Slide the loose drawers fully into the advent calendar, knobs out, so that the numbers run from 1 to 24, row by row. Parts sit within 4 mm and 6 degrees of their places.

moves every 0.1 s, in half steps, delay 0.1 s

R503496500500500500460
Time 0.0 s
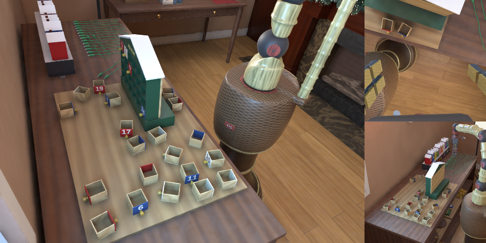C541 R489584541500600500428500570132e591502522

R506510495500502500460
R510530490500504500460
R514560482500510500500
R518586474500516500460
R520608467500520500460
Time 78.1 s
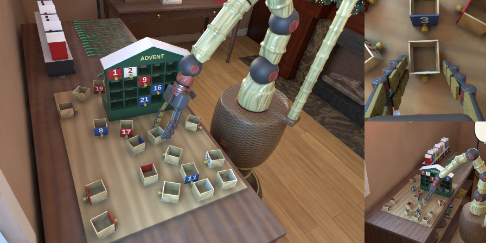C541 R497681446468591472435501576059e580542503

R501500502
hold
hold
R502494503
R502476503498504501500
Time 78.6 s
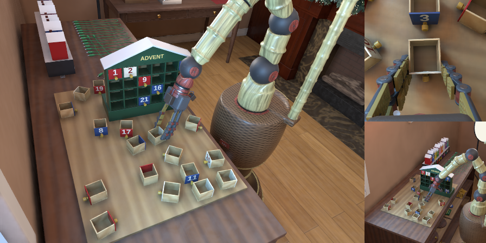C541 R497682446468591472435501576049e579543502

R502456506498510501494
R506446508500520503500
R511448514500528503500
R512452516500534503500
R513450517497540502500
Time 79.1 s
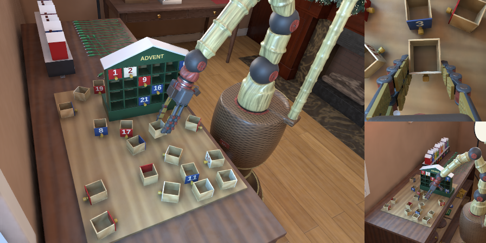C541 R498673447464590476445500583049e586538505

R516452521498546504500
R517452522499548506500
R518450524499554506500
R521442527499564506500
R524438532500574507500
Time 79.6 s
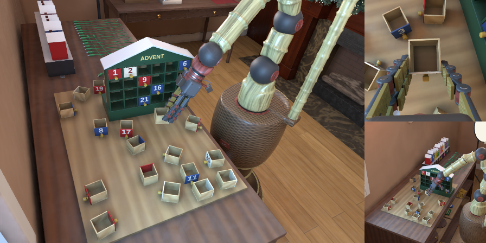C541 R502661452454588491481500598049e598537512

R526434533502578509500
R527436535502580509500
R528434536503578508500
R529432541505578506500
R528428549505576506500
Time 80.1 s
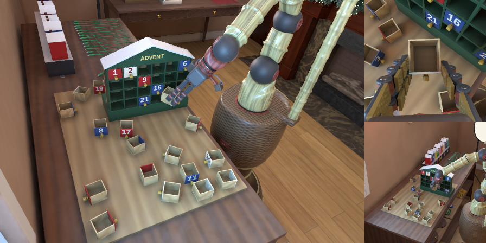C541 R509645460452584524546501589049e602537513

R521436560505568504500
R504454568504546502500
R489476564503526500500
R487490545
R492496526502504499500
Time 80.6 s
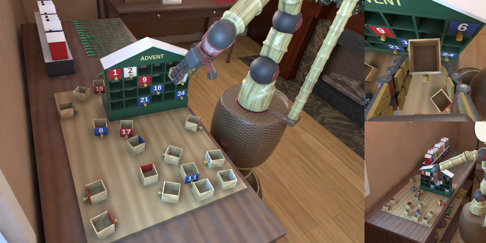C541 R512632474466582546581501558049e601536513

hold
hold
hold
hold
R501498504
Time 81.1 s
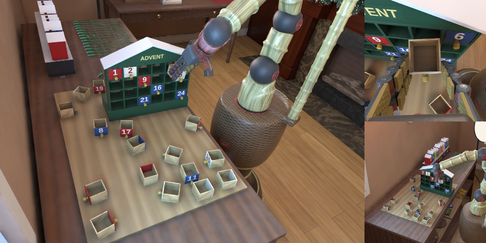C541 R511632477467582548583500556049e601536513

R499498508497500500500
R497498512496500498500
R495498514496500498500
R495498514
R499500511497500500500
